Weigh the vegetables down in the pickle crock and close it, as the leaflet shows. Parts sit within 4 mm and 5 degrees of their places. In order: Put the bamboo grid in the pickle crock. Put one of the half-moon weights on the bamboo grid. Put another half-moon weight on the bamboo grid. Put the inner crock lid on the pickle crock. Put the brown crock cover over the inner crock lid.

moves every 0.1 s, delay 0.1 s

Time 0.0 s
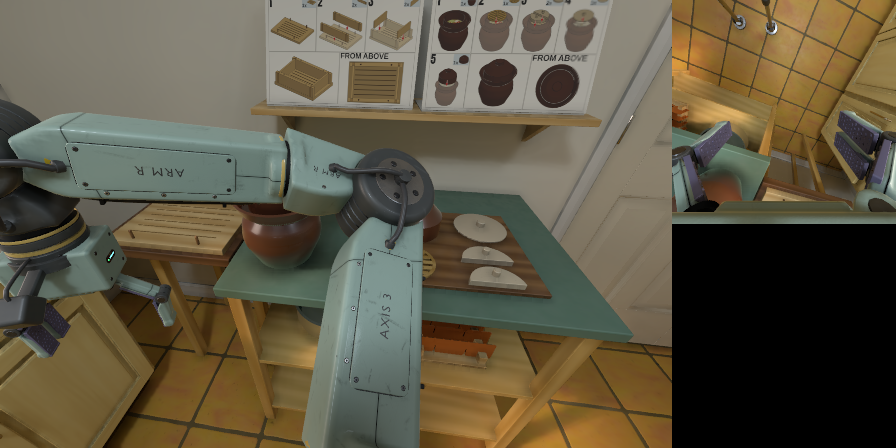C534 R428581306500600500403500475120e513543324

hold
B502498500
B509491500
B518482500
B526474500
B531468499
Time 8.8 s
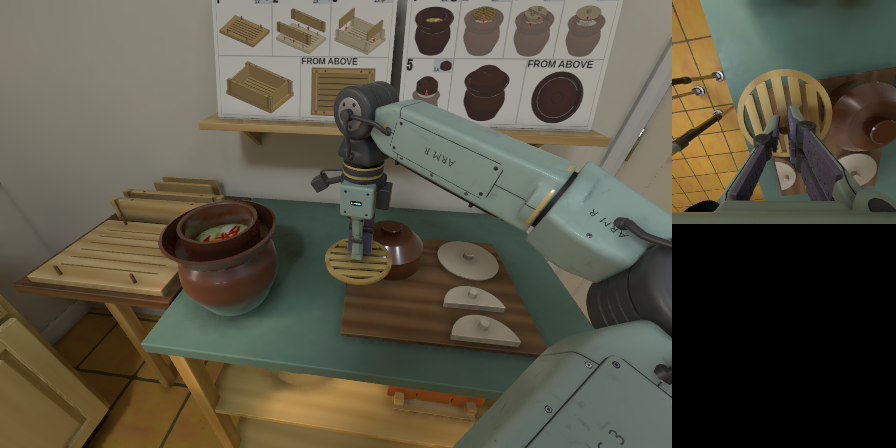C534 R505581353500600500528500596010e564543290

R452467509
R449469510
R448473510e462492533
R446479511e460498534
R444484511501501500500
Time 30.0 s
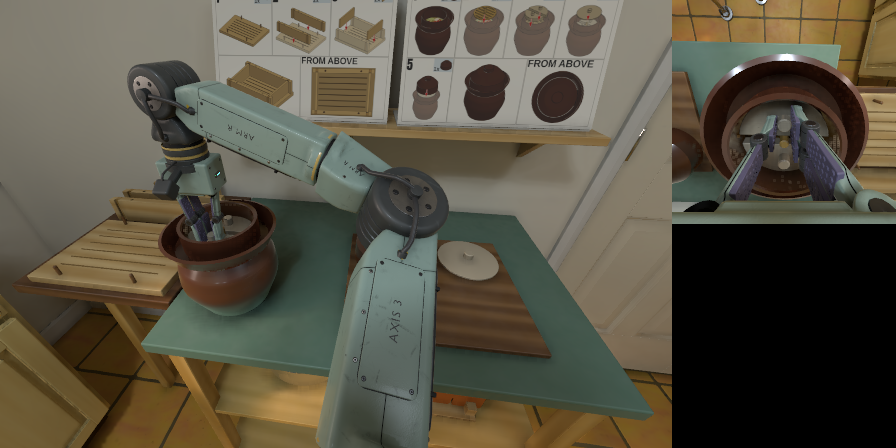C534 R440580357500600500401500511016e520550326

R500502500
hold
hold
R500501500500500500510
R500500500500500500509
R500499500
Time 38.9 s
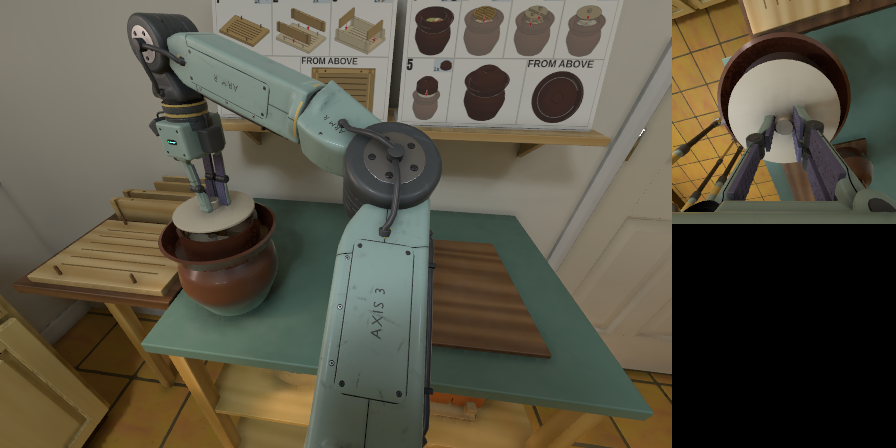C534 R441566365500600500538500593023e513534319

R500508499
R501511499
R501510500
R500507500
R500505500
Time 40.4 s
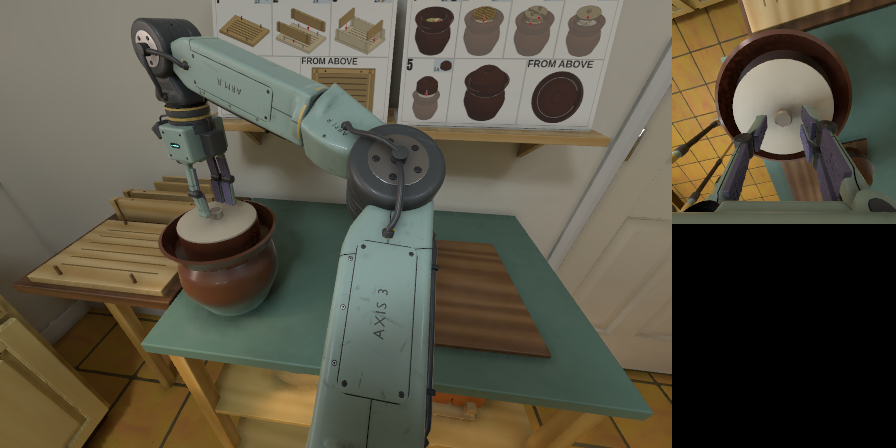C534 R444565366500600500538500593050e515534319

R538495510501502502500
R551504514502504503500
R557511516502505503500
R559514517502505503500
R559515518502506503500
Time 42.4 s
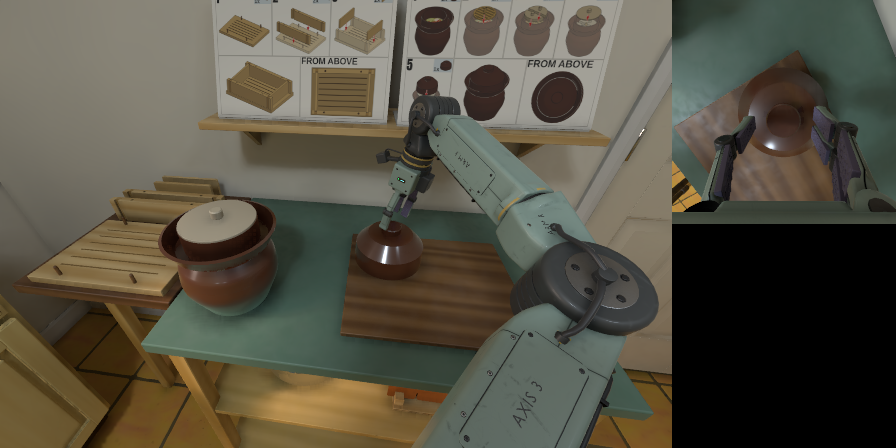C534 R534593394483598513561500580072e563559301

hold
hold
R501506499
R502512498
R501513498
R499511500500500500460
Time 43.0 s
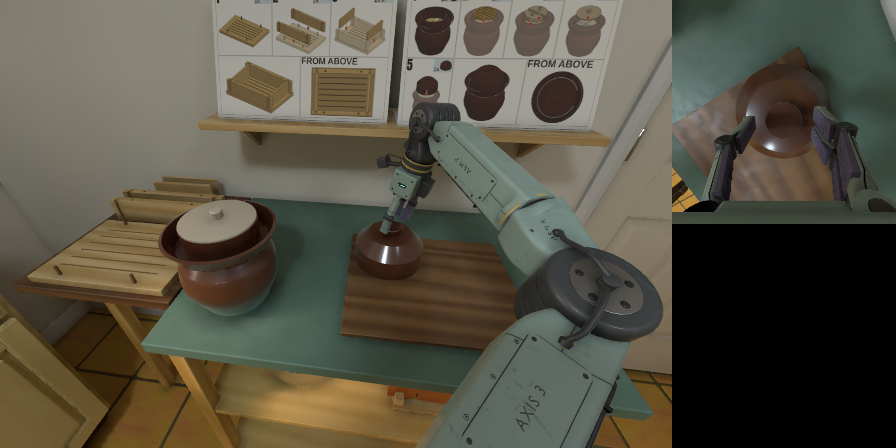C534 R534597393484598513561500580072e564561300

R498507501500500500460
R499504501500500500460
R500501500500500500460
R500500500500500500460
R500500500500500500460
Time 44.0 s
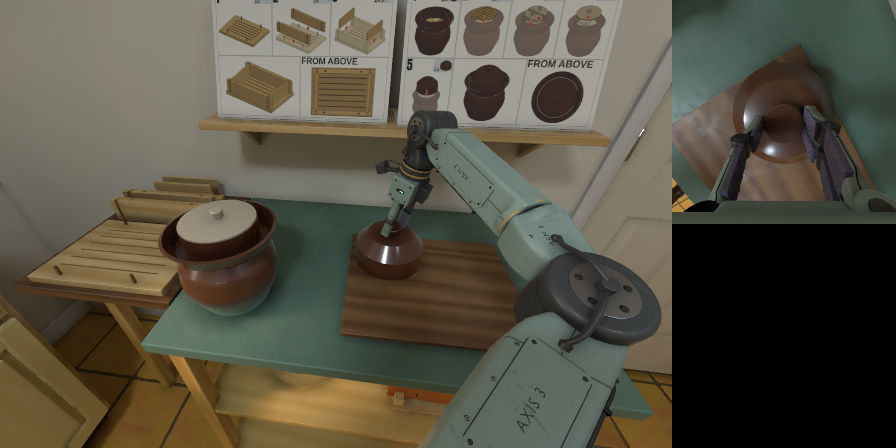C534 R534599393484598513561500580049e564562300

R500491500
R499481500
R493467498
R485457495
R475455492
R468458490
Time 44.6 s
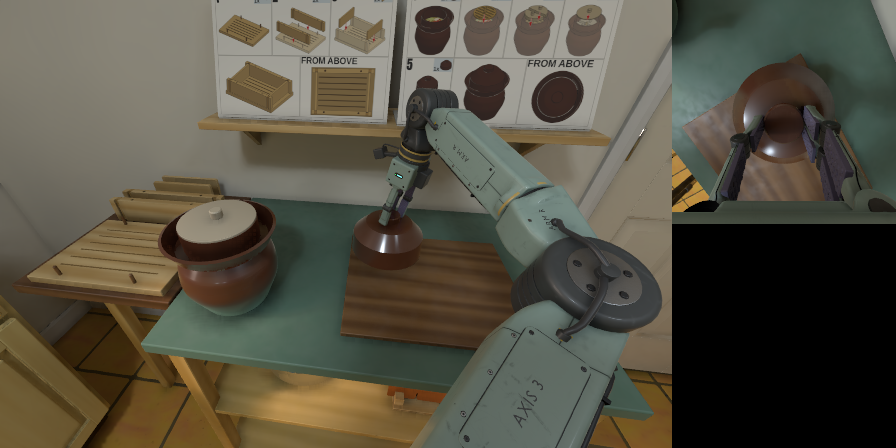C534 R530585392484598513561500579049e560554301

R462461488
R460463487
R460465488
R459464488
R459464488
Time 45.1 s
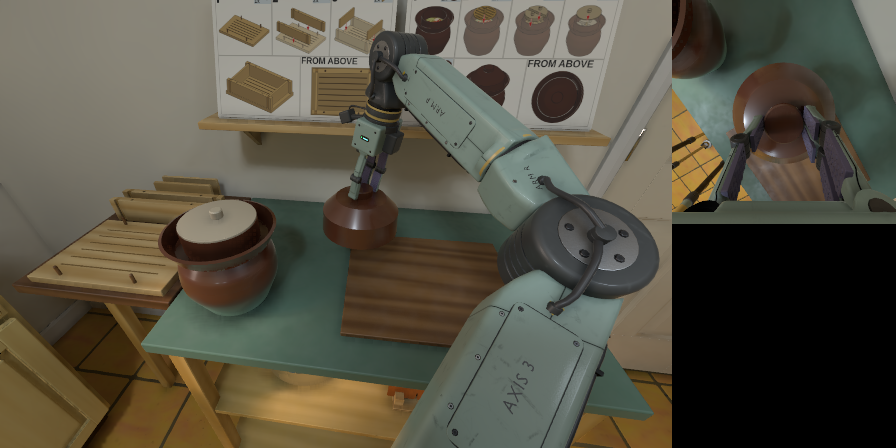C534 R509566385484598513561500579049e552542303

R459466487
R458468487
R456469486
R455472486e475490511
R453475486e474493512
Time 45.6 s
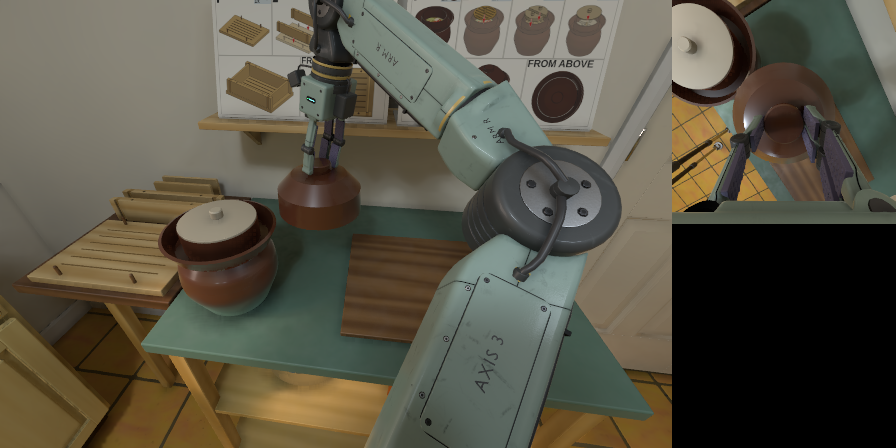C534 R486549378484598513561500579049e540533307

R452480486
R450483484
R450488484
R450492485e472498512
R451495485e472502514
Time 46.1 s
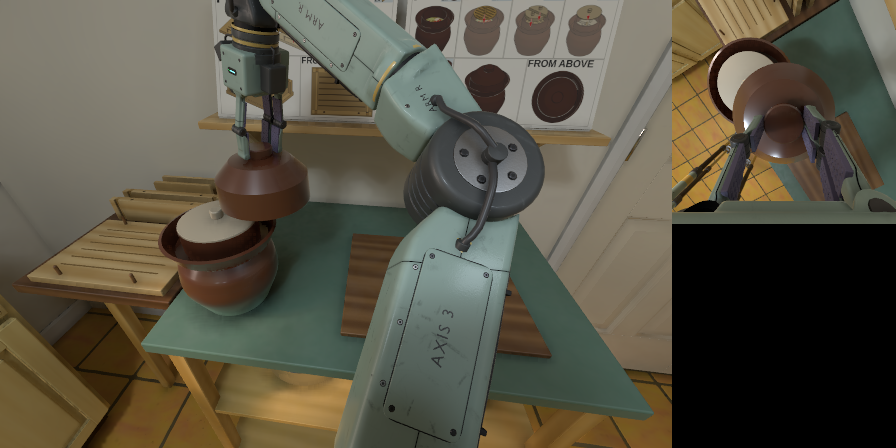C534 R459541370484598513561500579049e524529312

R458498487e476501510
R468499490
R480499493
R491500497
R498500499
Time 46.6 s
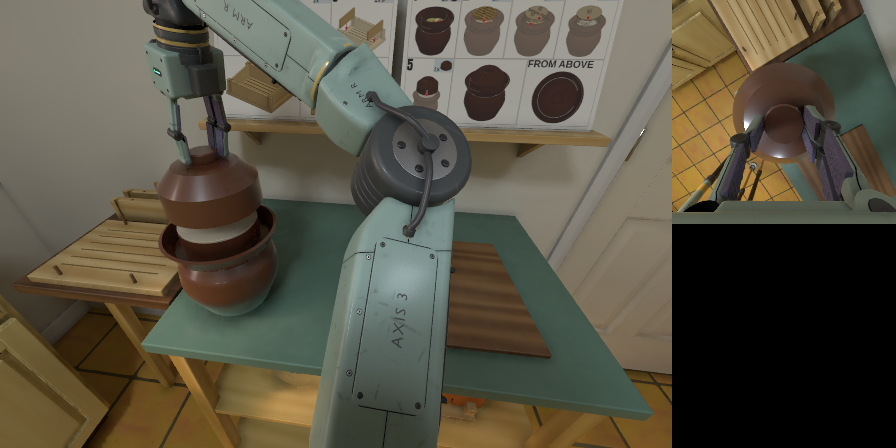C534 R442541365484598513561500579049e516529315

hold
hold
R500498499
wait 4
R501497499
hold
hold
R500498499
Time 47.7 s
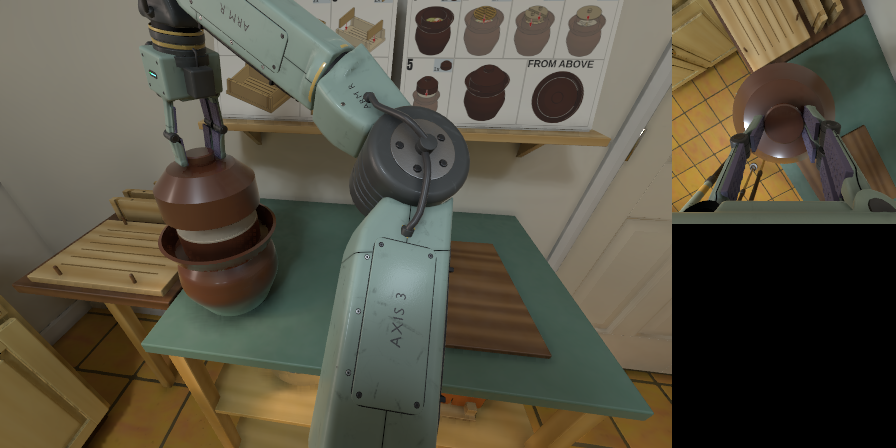C534 R441542365484598513561500579049e516529315

hold
R500501500
R500506500
R501511500
R501512500
R501513499
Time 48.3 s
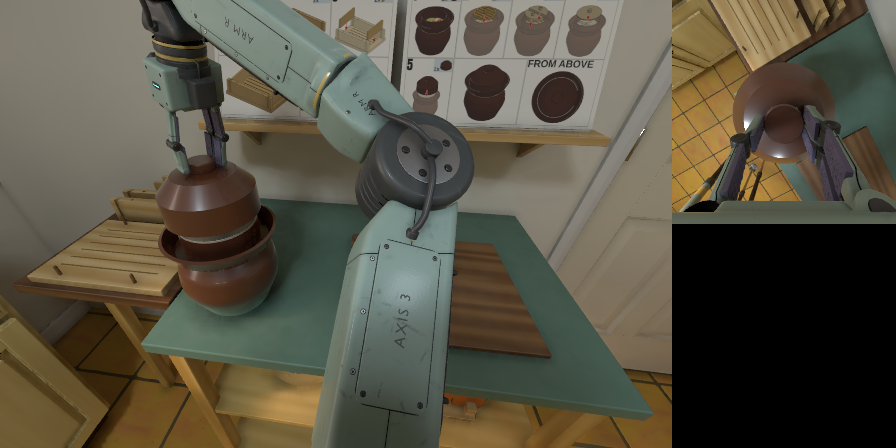C534 R442547365484598513561500579049e519532316

R500514499
R500518500
R501523500
R501523499
R500518499
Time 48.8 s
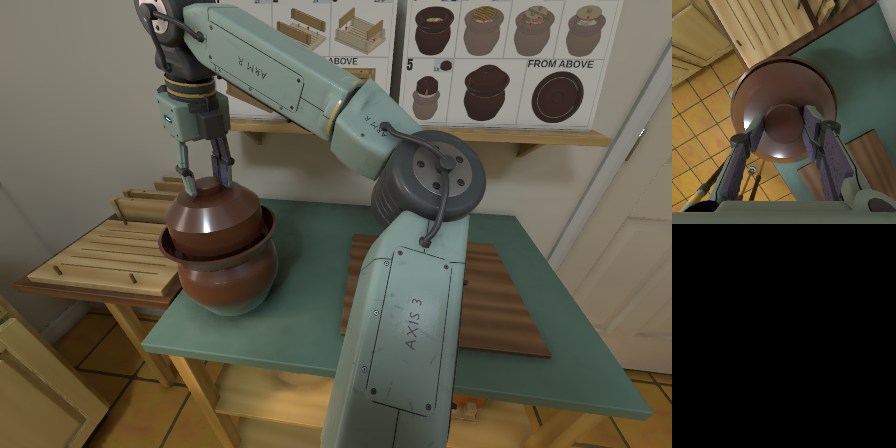C534 R441559365484598513561500579049e524537318

R500511500
R500506500
R501503499
hold
hold
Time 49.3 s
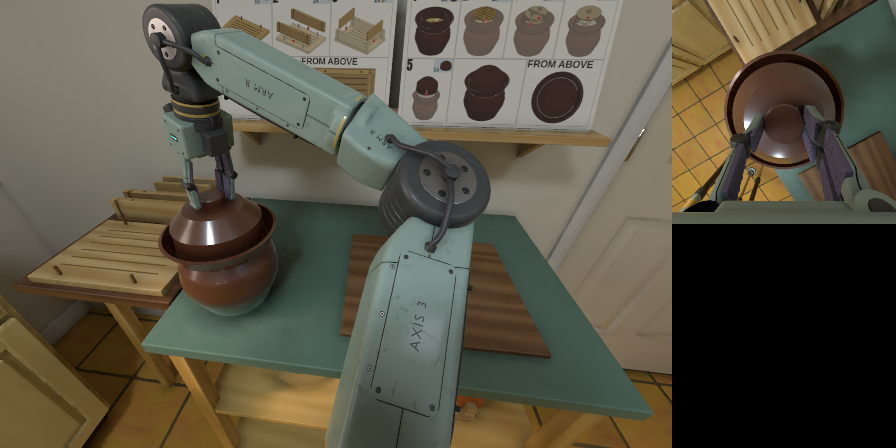C534 R442562365483598513561500579049e525539318

R500501500
hold
R500502500500500500523
hold
R500501500
R500498500
R500493500500500500529
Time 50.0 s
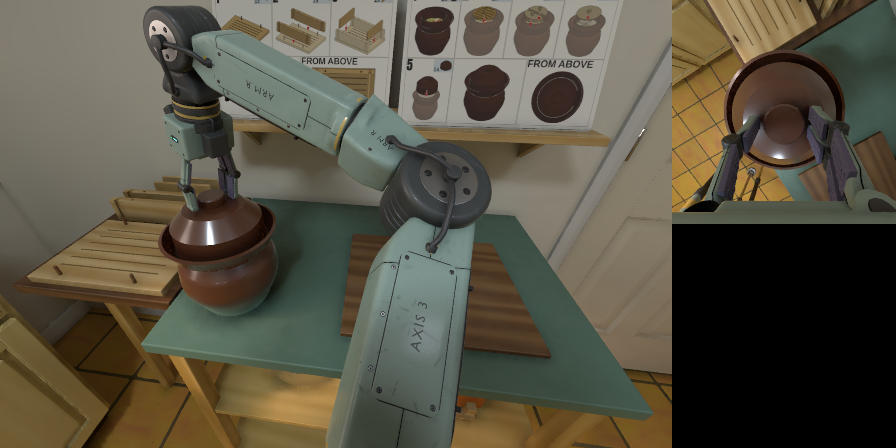C534 R442563365483598513561500579070e525539318

R500485500
R504476498
R512471494
R523474489
R533483484
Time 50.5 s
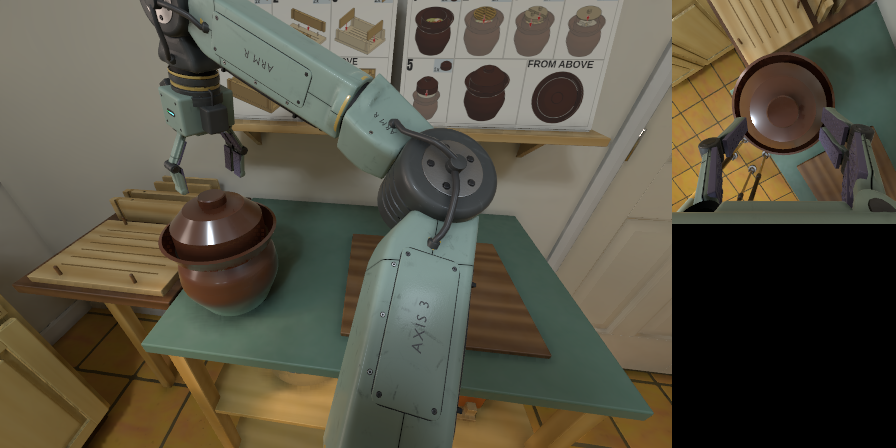C534 R447551362483598513561500579091e526534315

R540491480
R543496479
R543499479
R542501480
R537501482499500499500
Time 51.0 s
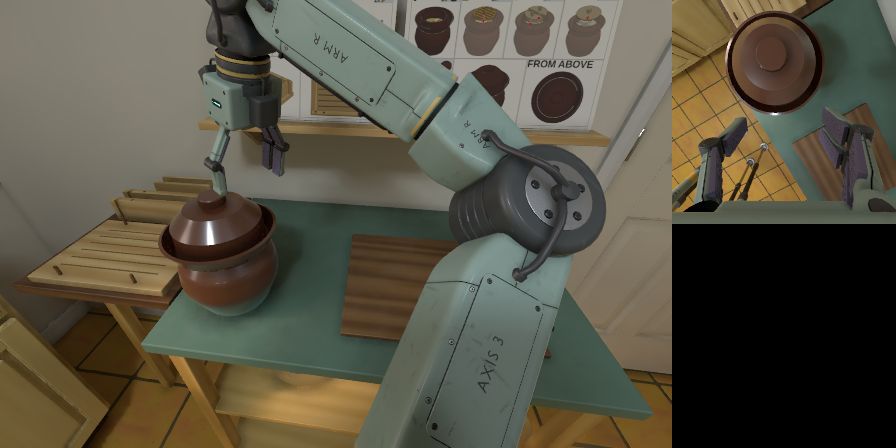C534 R469548351483598514561499579091e546536304

R526501487e518509490
R516501492
hold
hold
hold
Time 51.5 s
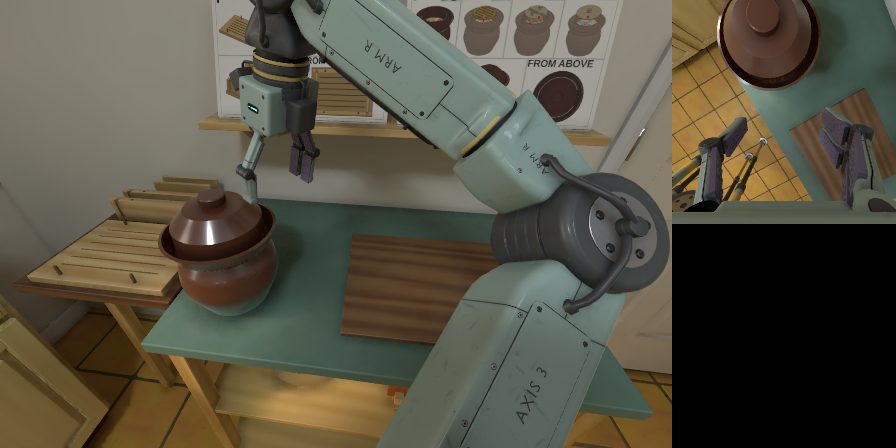C534 R477548348484598513561500579091e552539301

hold
hold
R500501500
R500501501
hold
hold
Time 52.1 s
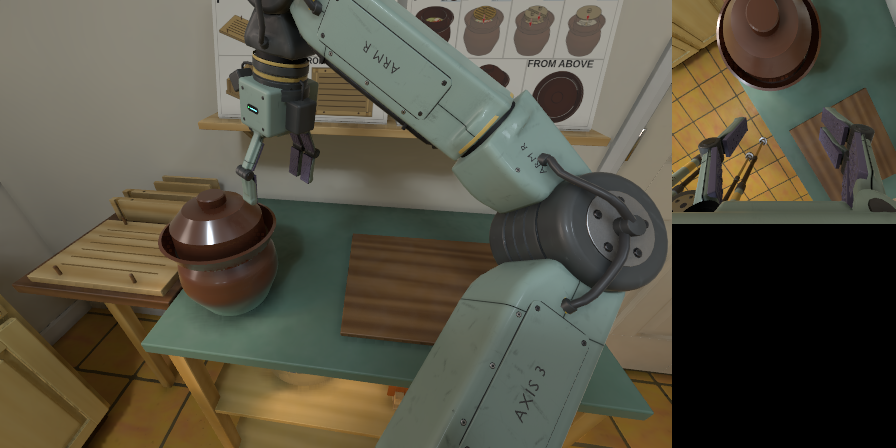C534 R477549348484598513561500579091e551539301

hold
hold
hold
hold
hold
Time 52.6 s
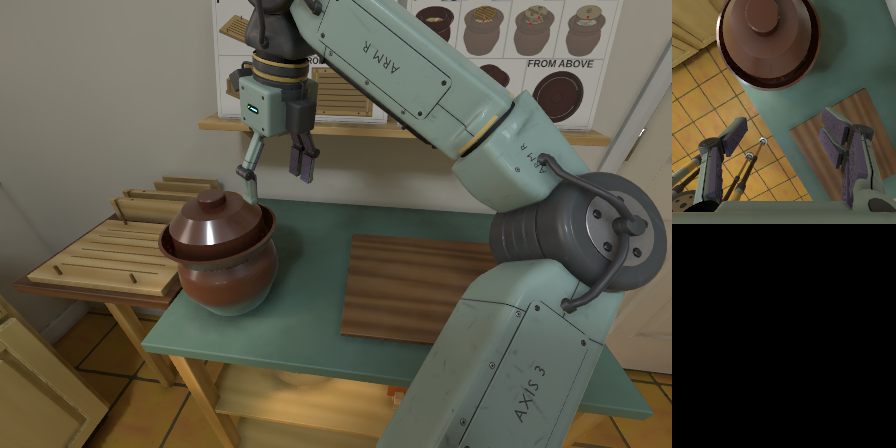C534 R477549348484598513561500579091e552539301

hold
hold
hold
hold
hold
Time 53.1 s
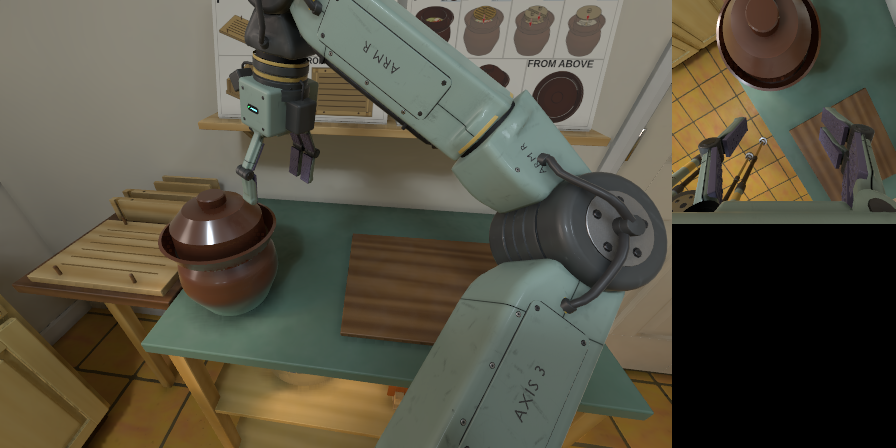C534 R477549348484598513561500579091e552539301

done
